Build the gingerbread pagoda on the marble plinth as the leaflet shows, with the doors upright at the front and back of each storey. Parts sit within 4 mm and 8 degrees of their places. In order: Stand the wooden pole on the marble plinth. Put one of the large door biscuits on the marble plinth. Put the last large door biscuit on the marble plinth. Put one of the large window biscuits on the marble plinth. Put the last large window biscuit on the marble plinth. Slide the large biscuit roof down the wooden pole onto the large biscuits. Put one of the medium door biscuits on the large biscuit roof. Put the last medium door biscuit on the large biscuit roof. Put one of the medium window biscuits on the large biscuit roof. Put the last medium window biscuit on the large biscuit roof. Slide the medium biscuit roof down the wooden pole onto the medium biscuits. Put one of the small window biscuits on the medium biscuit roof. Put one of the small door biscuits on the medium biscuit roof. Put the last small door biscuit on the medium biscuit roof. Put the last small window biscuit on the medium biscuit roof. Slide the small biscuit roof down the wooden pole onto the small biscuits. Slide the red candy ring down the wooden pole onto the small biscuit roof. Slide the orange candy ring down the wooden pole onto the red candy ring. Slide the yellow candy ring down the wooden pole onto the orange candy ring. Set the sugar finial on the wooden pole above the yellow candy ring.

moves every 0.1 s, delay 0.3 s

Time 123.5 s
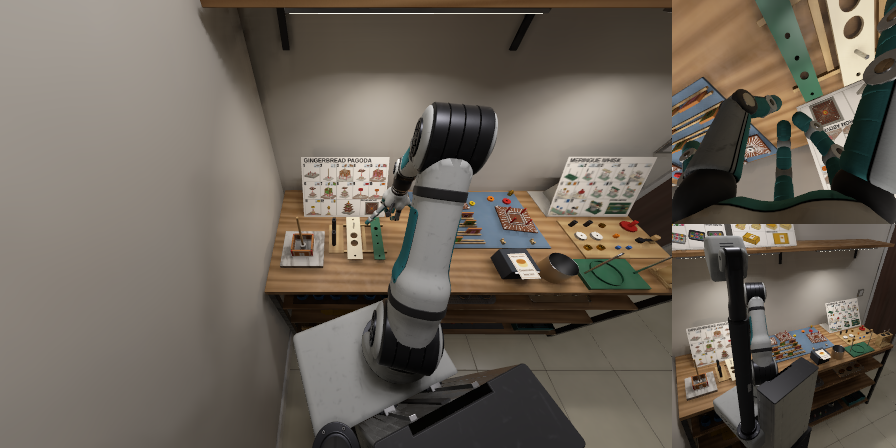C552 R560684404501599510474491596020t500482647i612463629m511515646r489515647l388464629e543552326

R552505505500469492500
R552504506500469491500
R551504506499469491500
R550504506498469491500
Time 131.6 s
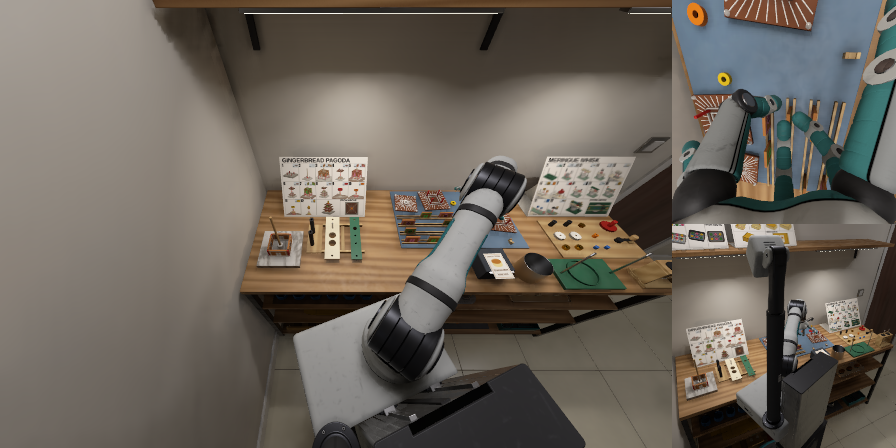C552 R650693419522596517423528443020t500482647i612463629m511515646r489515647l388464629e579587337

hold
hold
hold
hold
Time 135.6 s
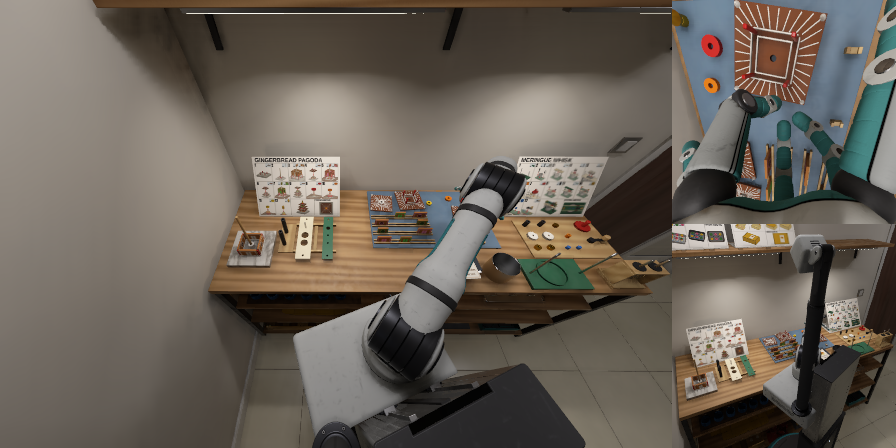C552 R650693419522596517423528443020t500482647i612463629m511515646r489515647l388464629e579587337

R500473498t500494500m503504501r497505500
R501479498t500491500m505507500r495507500
R502500497t500489500m506509500r494509500
R502529498t500489500m507510500r493509500
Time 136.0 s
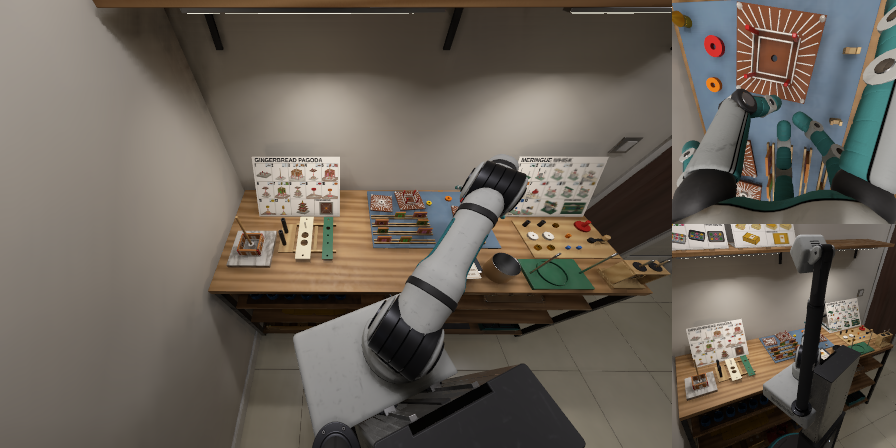C552 R650688419523596517423528443024t500480647i612463629m512516647r488516647l388464629e578584336

R501549499t500489500m507510500r493510500
R499550499
R499537499500500499500m503504500
R498518499r498502500
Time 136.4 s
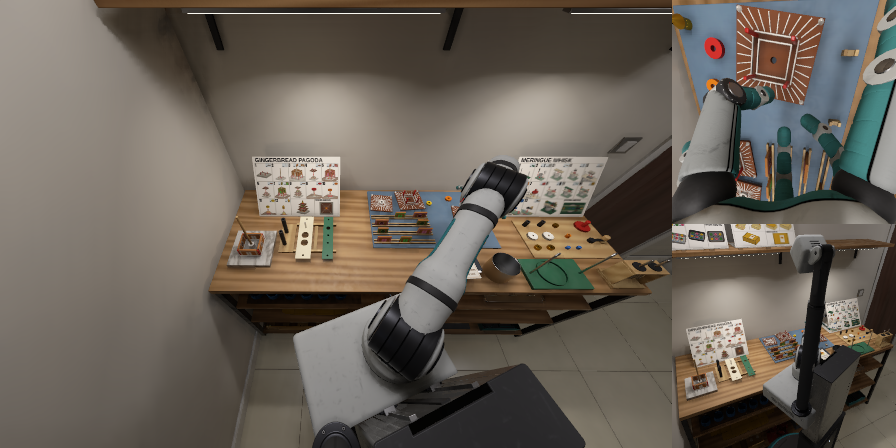C552 R651698419522596517422528443050t500466647i612463629m519527647r481526647l388464629e580591338

Rm501501500
hold
R500499499
hold
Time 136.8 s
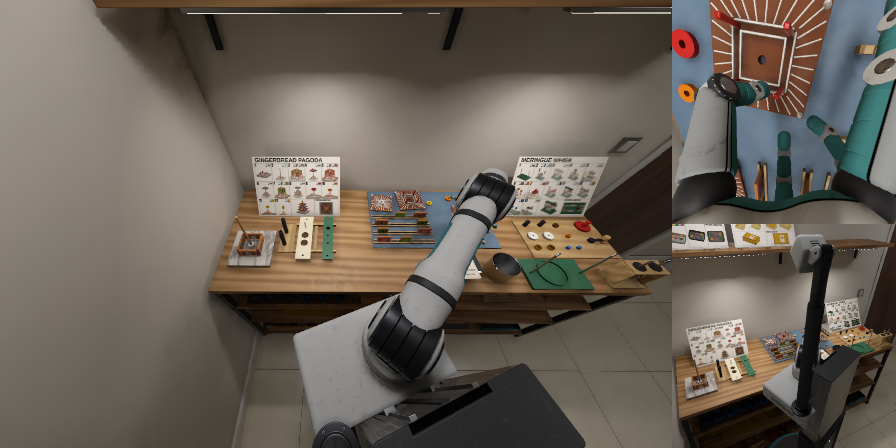C552 R650708419523596517423528443060t500462647i612463629m522531647r478531647l388464629e581597339

hold
R499507498
R499515497
R499521498
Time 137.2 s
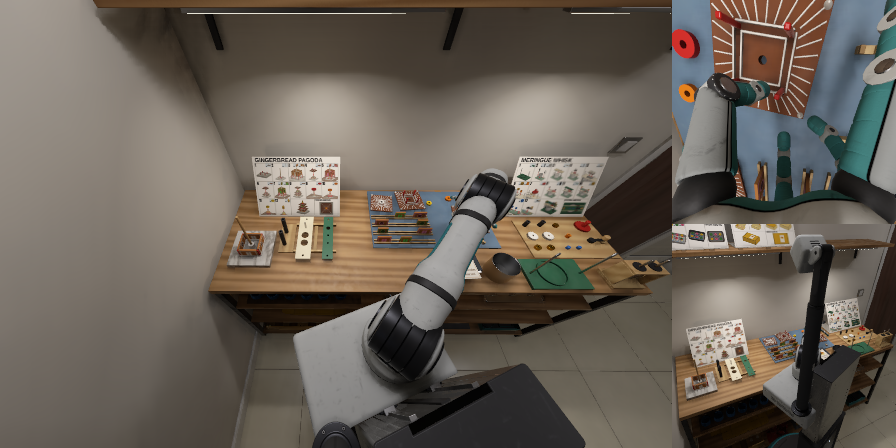C552 R651708419523596517423528443060t500462647i612463629m522531647r477531647l388464629e581597339

R500522499
R499521499
R499515498
R500507499
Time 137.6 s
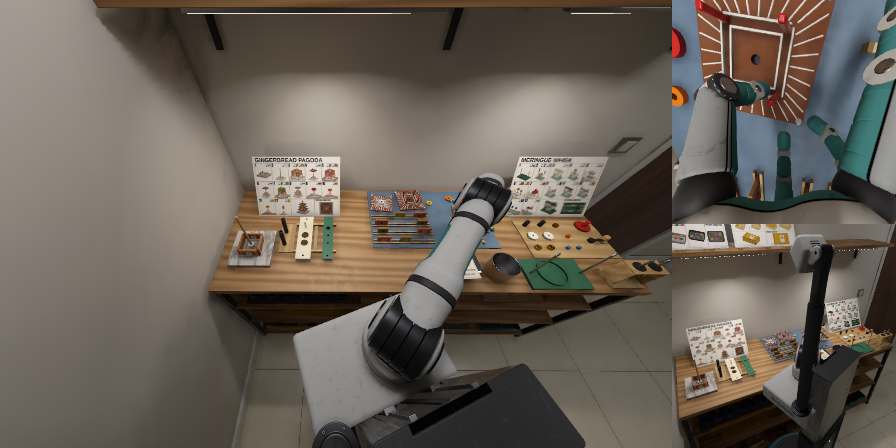C552 R650717419523596516423528443060t500462647i612463629m522531647r477531647l388464629e582603340

hold
hold
Rt500502500m499499500r501499500
Rt500506500m497496500r503497500
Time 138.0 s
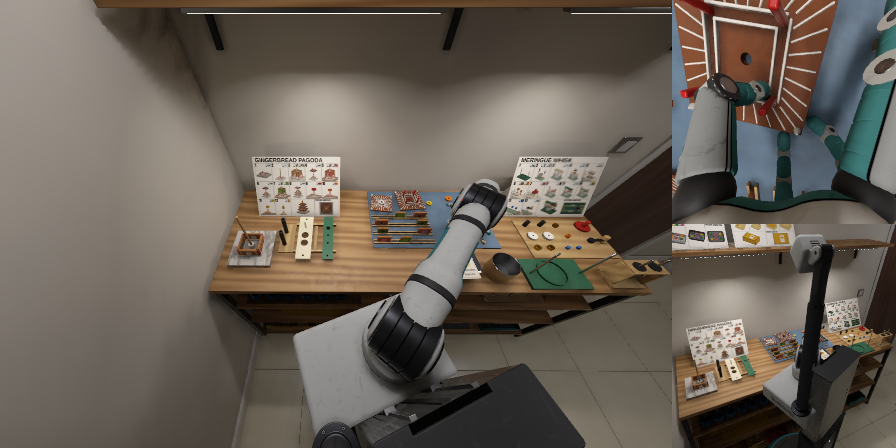C552 R651721419523596517423528443060t500462647i612463629m522531646r477530646l388464629e583606341

hold
Rt500506500r503497501
Rt500500499m501501500r501499500
Rt500510496i498501502m496494498r504494498l501500502
Rt500519491i495502505m491487494r509488494l503501503
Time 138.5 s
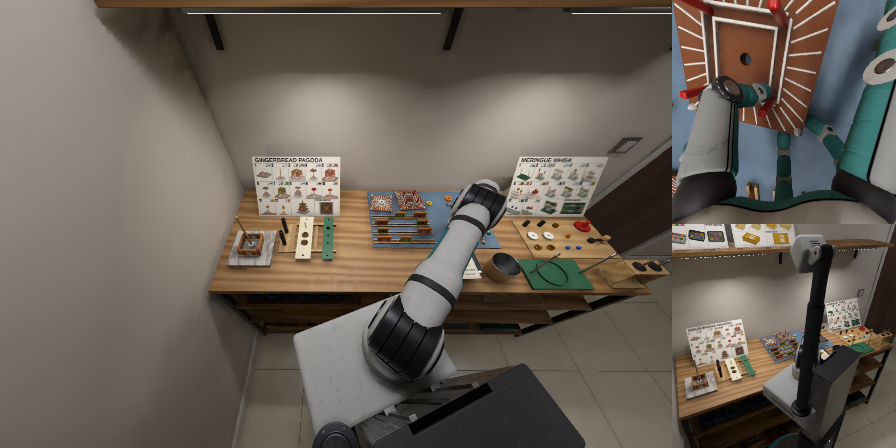C552 R651721419523596517423528443053t500466647i612463629m520528646r480528647l388464629e583606341

Rt500525488i494502505m487482491r512484491l506502505
Ri494502505m488483491l506502505
Ri494502505l506502505
Ri494502505l506502505
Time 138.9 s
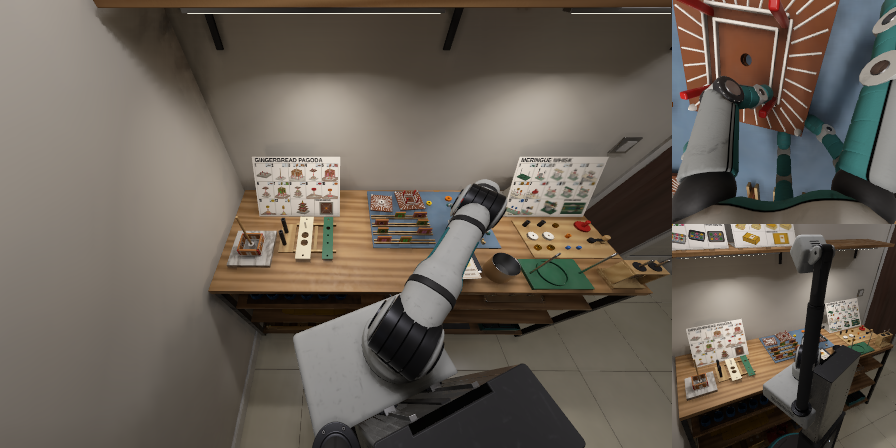C552 R651721419523596517423528443050t500467646i609465633m520527646r480527646l390464632e583606341

Ri494502504l506502504
Ri494502504l506502504
R499498498i495501503l506502504
R499492498i494502503l507502504
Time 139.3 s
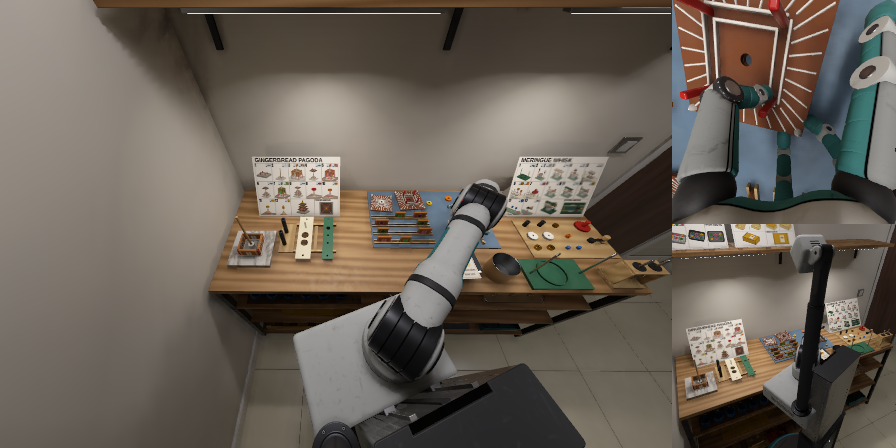C552 R651721419523596517423529443050t500467646i601467639m520526646r481526646l398467638e583606341

R499484499500501501500l507502504
R498473500503509502500i496502502m487484492l506502504
R495466499505518503500i495502502l505502503
R488461499507524505500
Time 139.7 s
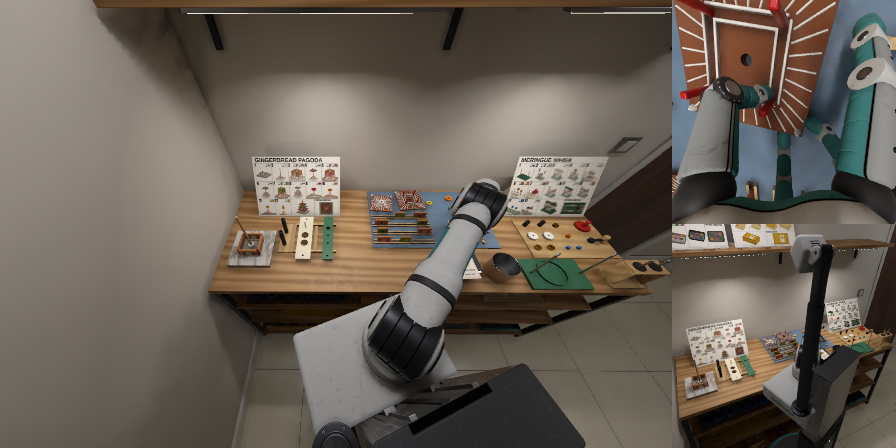C553 R650720419523596516423528443050t500467646i595469642m520526646r481526646l404469642e582605341

R481460499508528506500l501500500
R473462499508529507500
R467465500507529507500m488484492l501500500
R461468500507529508500
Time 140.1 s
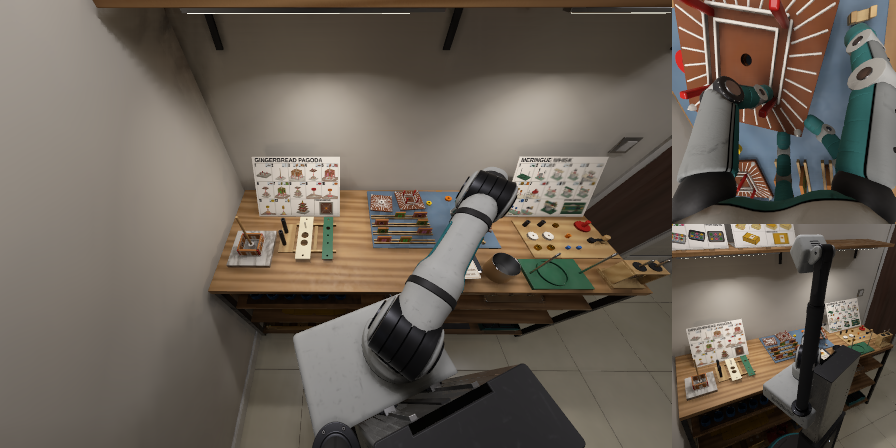C552 R647706419522596518409526469050t500467646i590471644m520527646r480526645l410471645e580595339

R456471500508529508500
R452474499508529508500
R450476499507528509500
R449478500507528509500
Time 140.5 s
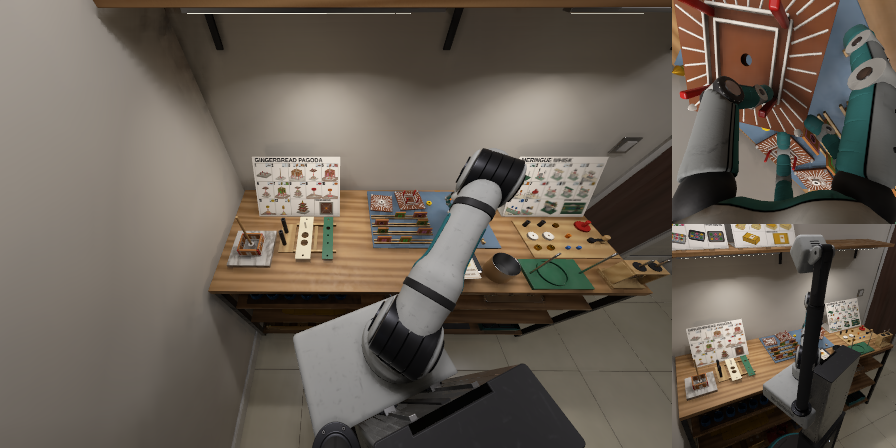C552 R632692419519596520402516514050t500467646i589471645m520527646r480526645l411471645e573579336

R449480500506529509500
R449482500506529510500
R450484500506529510500
R450485499505528510500
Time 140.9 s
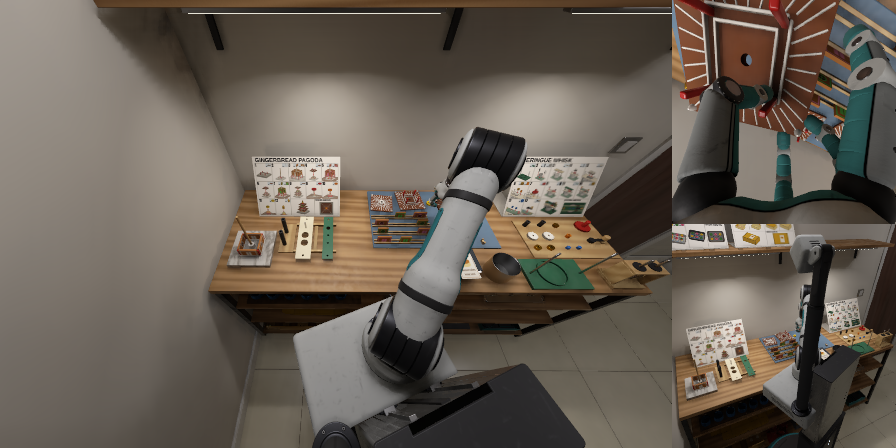C552 R611683420516596523416501554050t500467646i589471645m520527646r480526645l411471645e562565332

R450487499505528511500
R451488500504529511500
R451489500504529511500
R450490500503528512500
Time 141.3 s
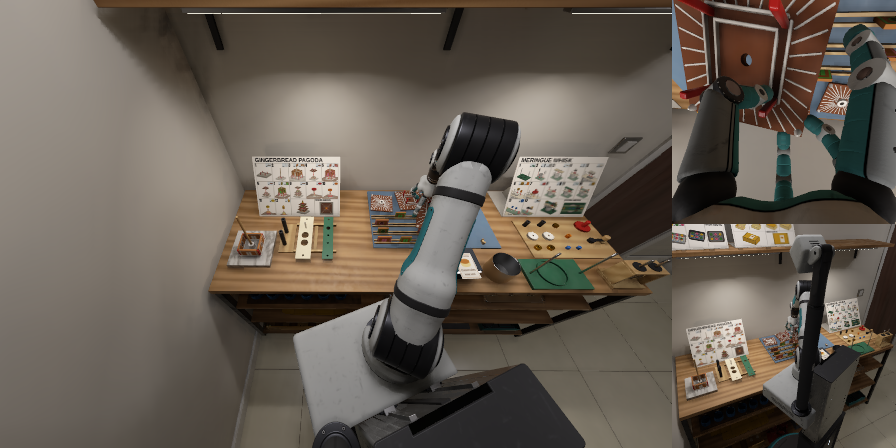C552 R587676420511596525452483586050t500467646i589471645m520526646r480526645l411471645e550555327

R450491499503528512500
R451490499503529512500
R451490499502529512500
R452490500501528512500
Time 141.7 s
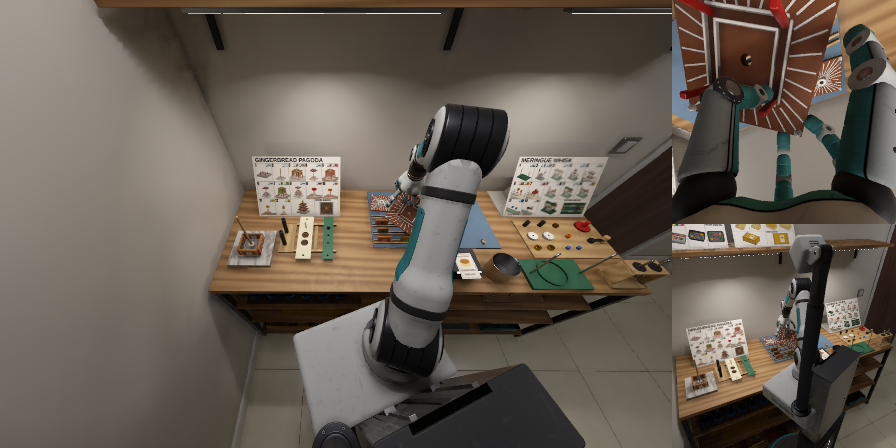C552 R566672420506596527495474596050t500467646i589471645m520526646r480526645l411471645e542551324

R452491500501528512500
R452491500500528513500
R452490500499529513500
R452490500499529512500
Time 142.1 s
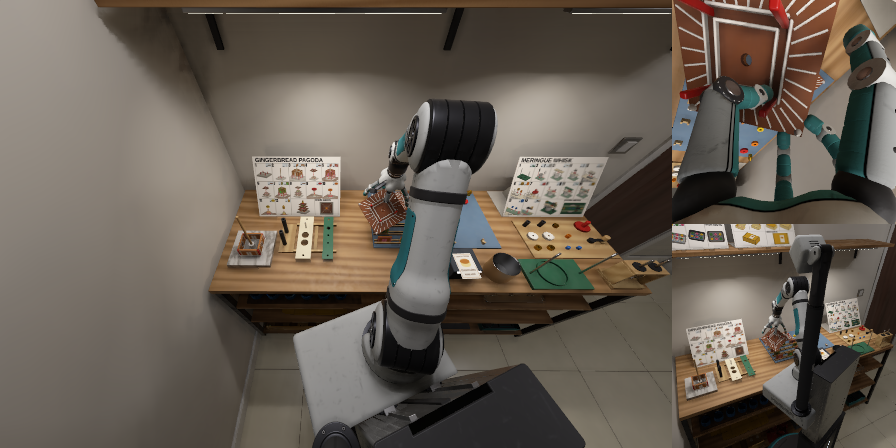C552 R545669421502596528540474588050t500467646i589471645m520526646r480526645l411471645e535548321

R452490500499528512500r513486492
R453490499498528513500
R454490500497529513500
R454490500497529512500
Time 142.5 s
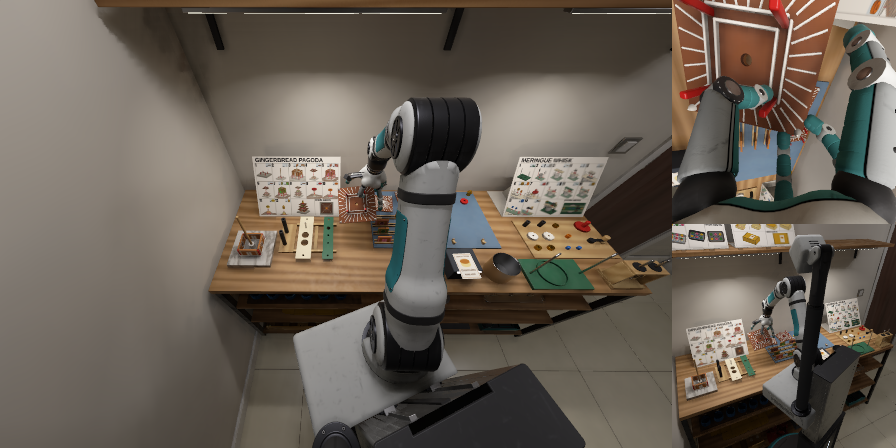C552 R524665421497596527576485563050t500467646i589471645m520526646r481526645l411471645e528547320

R453490500497528512500
R453490500496528512500
R454490500495529512500
R454491500495529512500
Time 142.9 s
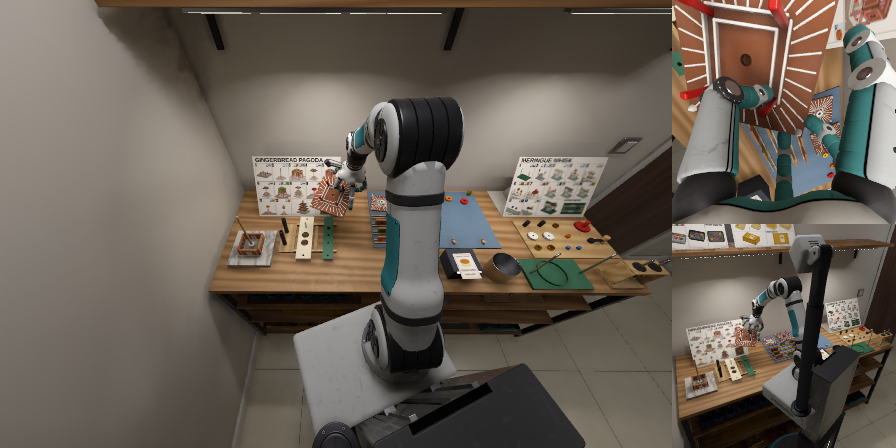C552 R507662421492596526595500530050t500467646i589471645m520526646r481527645l411471645e524546319

R454490500495528512500
R455490500494528511500
R456490500494527510500
R458491500494526510500m486485491r511485492
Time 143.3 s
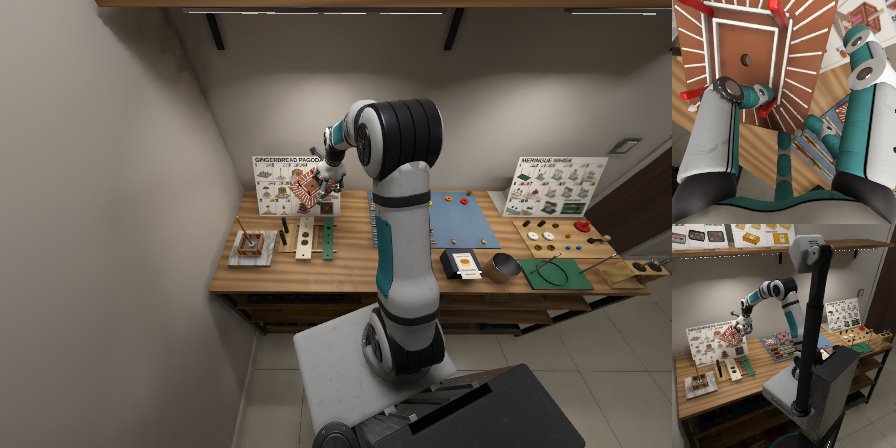C552 R486658422487596524598516488050t500467646i589471645m520526646r481527645l411471645e518548320

R461491500494525509500
R466492499494522508500
R472492500496518507500
R485495500498511504500
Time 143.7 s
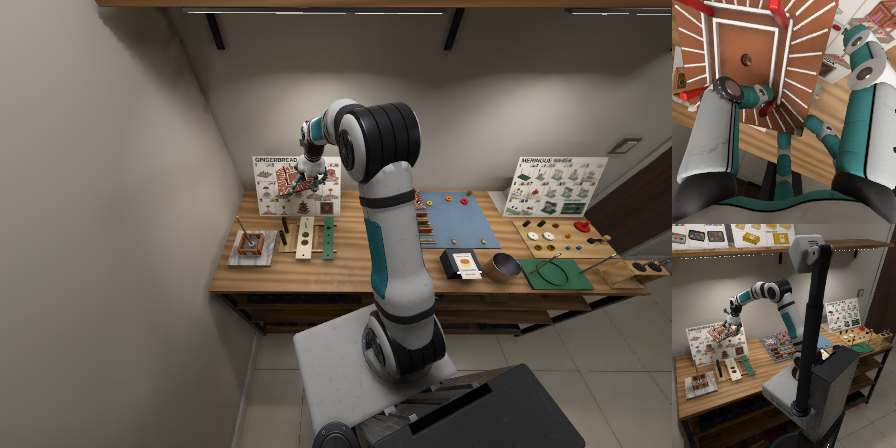C552 R465654422482596521579526445050t500467646i589471645m519527646r480526645l411471645e510551322

hold
hold
R502498499
hold
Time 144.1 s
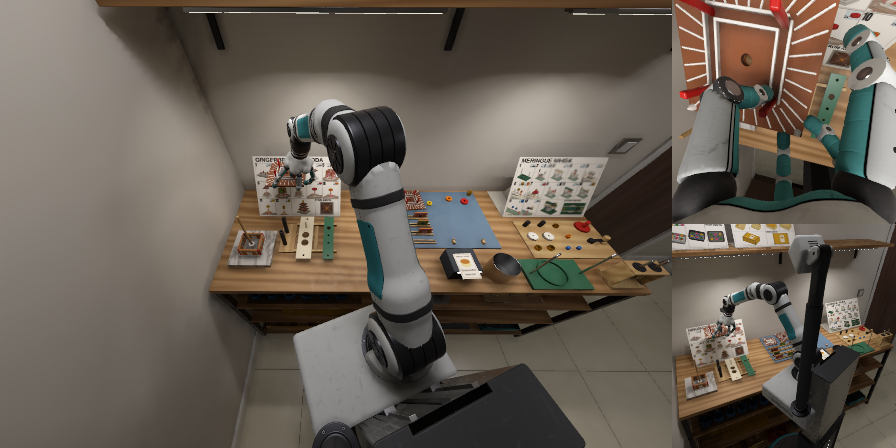C552 R458653422481596520567528431050t500467646i589471645m519527646r480526645l411471645e508552323

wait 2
R503498499m488484492r513486492
hold
R502499499501500501500
hold
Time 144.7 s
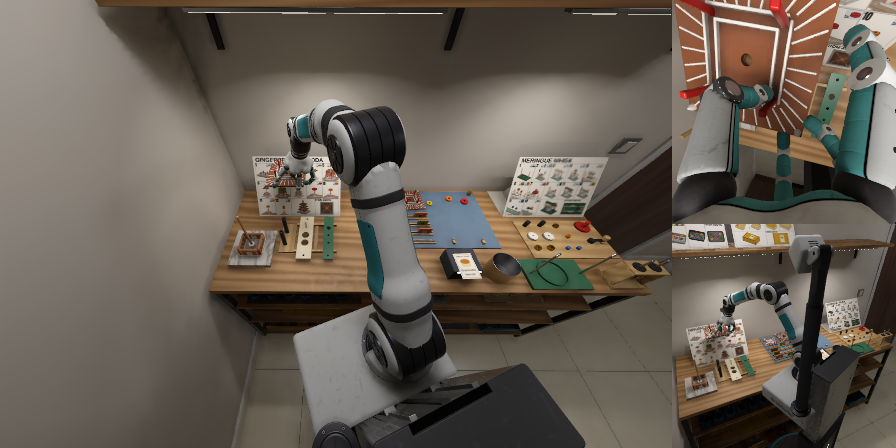C552 R457653422481596520567528431050t500467646i589471645m519527646r480526645l411471645e508552323

hold
R502498500
B500501500
B500503500
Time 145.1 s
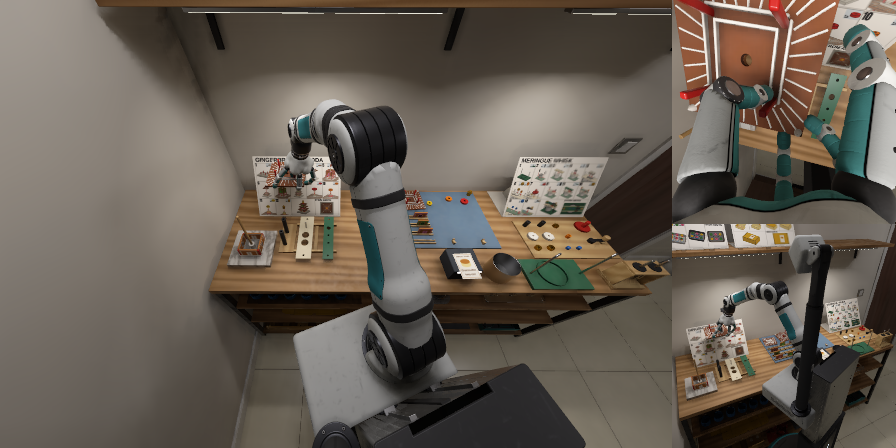C552 R458653422480596521567529432050t500467646i589471645m520527646r481526645l411471645e508552323

B500505500
B501506500
B501507500
B500508500
B500509500
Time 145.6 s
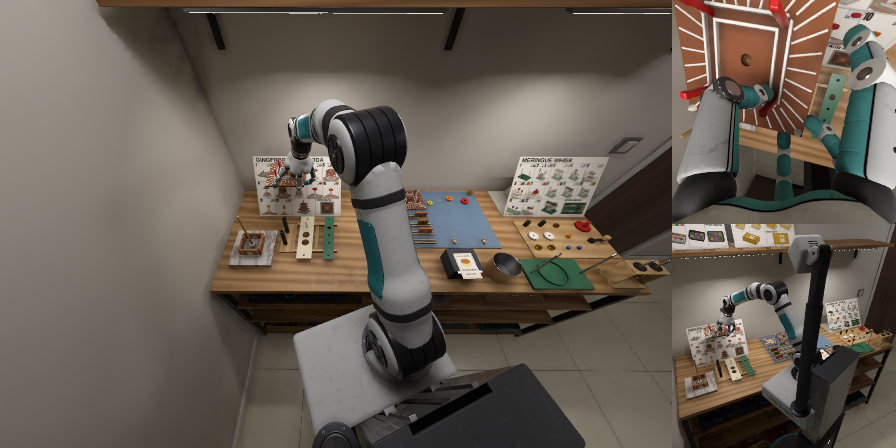C552 R458653422480596521567529432050t500467646i589471645m520527646r481526645l411471645e507552323

B501509500
B501510500
B501511500
B501511500
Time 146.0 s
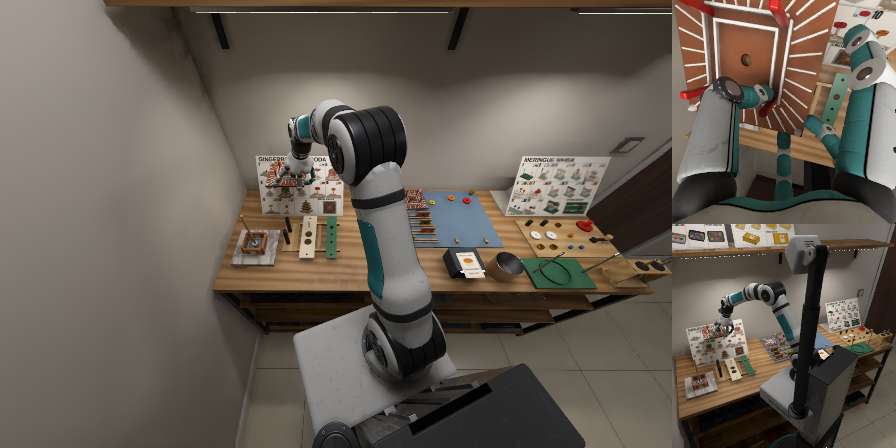C552 R458653422480596521567529432050t500467646i589471645m520527646r481526645l411471645e507552323

B501510500
B500510500
B500509500
B501509500
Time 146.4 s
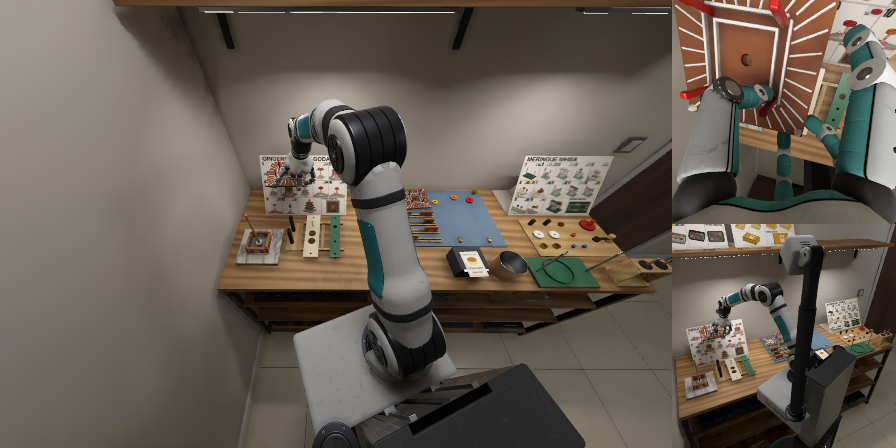C552 R458653422480596521567528432050t500467646i589471645m520527646r481526645l411471645e507552323

B501508500
B500507499
B500505500
B500503500
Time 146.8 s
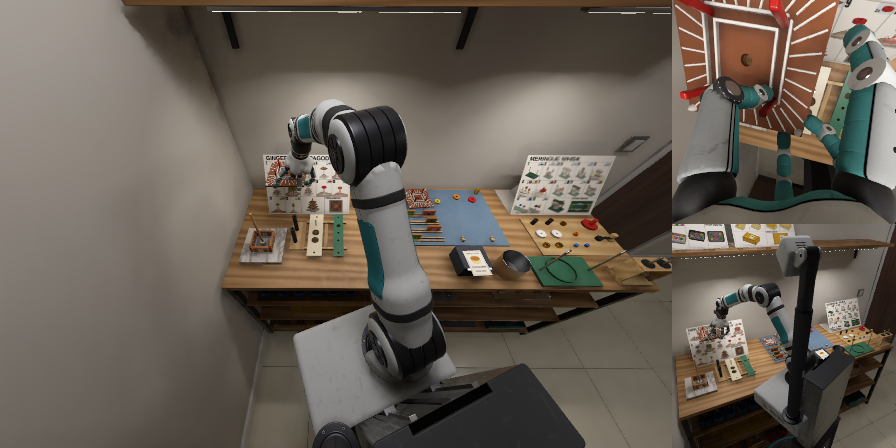C552 R458653422480596521567529432050t500467646i589471645m520527646r481526645l411471645e508552323

B500502500
hold
hold
hold
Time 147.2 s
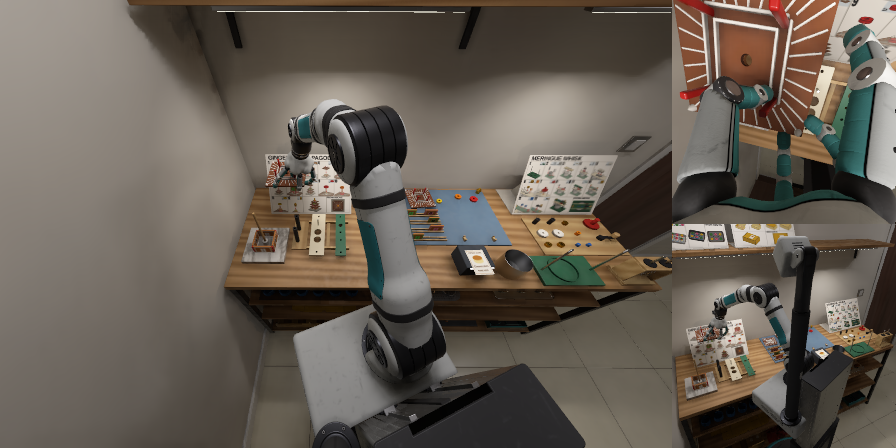C552 R458653422480596521567529432050t500467646i589471645m520527646r481526645l411471645e508552323

B501501500
hold
B500502500
B500502500
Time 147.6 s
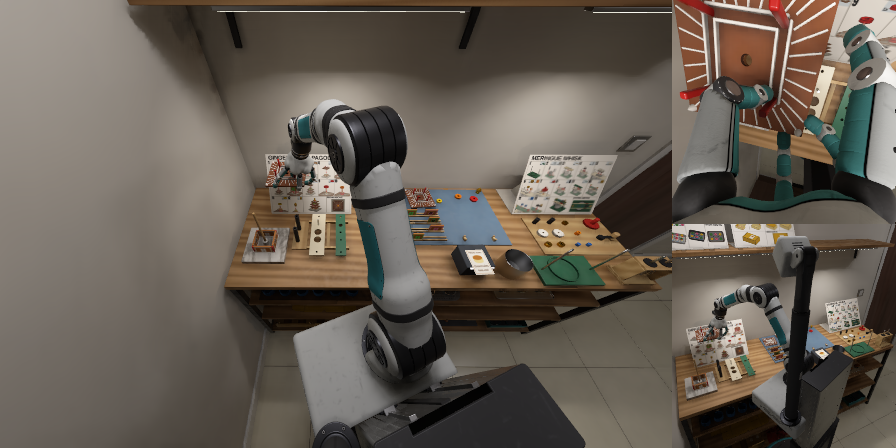C552 R458653422480596521567529432050t500467646i589471645m520527646r481526645l411471645e508552323

B500503500
B500503500
B500503500
B500503500
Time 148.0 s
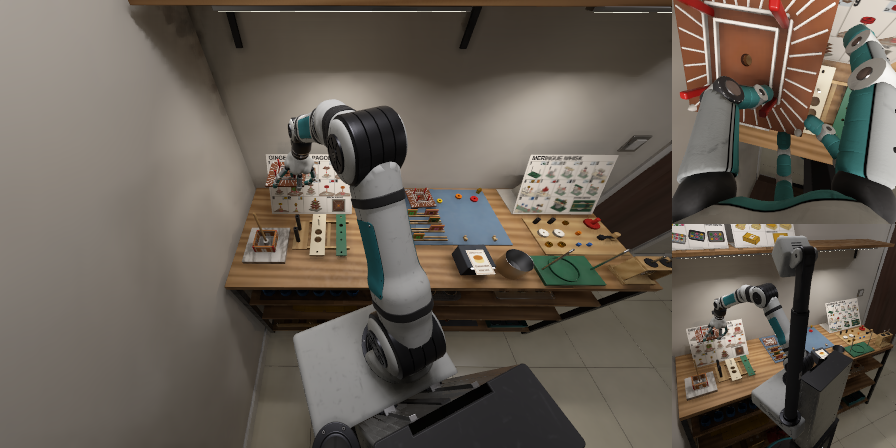C552 R458653422480596521567529432050t500467646i589471645m520527646r481526645l411471645e508552323

B500504500
B500504500
B501504500
B501504500
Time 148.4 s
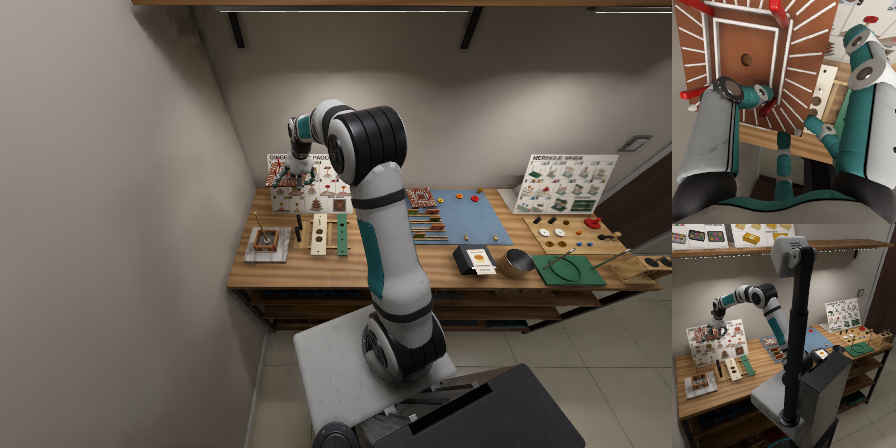C552 R458653422480596521567529432050t500467646i589471645m520527646r481526645l411471645e507552323

B500505500
B500505500
B500505500
B501505500
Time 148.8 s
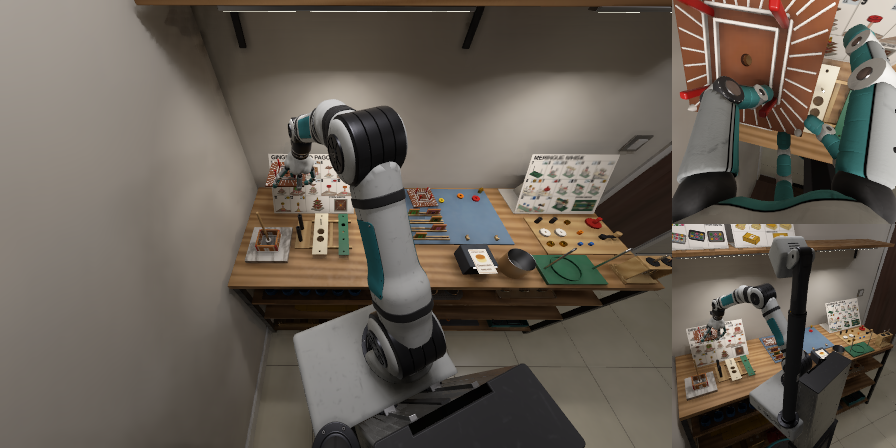C552 R458653422480596521567528432050t500467646i589471645m520527646r481526645l411471645e507552323

B501505500
B500506500
B500506500
B500506500
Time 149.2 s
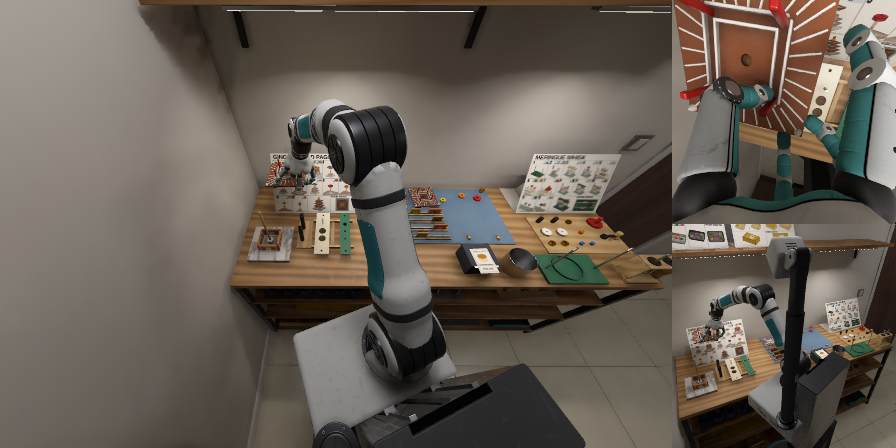C552 R458653422480596521567529432050t500467646i589471645m520527646r481526645l411471645e507552323

B501505500
B501505500
B500505500
B500506500
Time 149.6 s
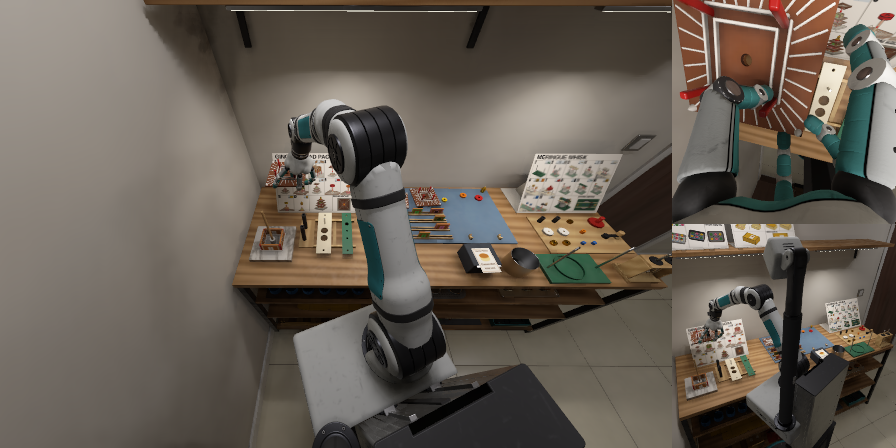C552 R458653422480596521567529432050t500467646i589471645m520527646r481526645l411471645e508552323

B500506500
B501505500
B500505500
B500505500
